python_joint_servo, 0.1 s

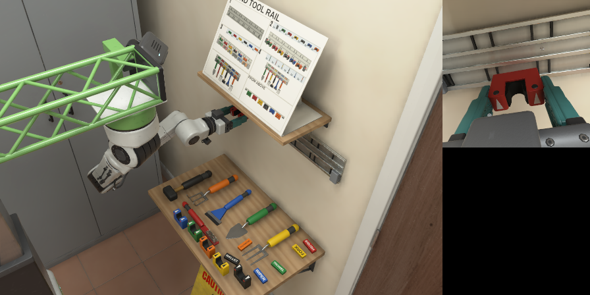R joints -114 38 97 127 -26 -30 -16, 807 165 401, 100 5 -7, 5 -100 2, 69. Torso joints 594. Base. Camera 54 -841 1375, 41 61 -68, 83 -56 0
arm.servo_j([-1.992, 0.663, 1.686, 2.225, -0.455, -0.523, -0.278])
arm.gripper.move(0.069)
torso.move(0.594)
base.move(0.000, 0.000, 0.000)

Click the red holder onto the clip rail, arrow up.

arm.servo_j([-1.969, 0.646, 1.670, 2.208, -0.437, -0.513, -0.272])
arm.gripper.move(0.059)
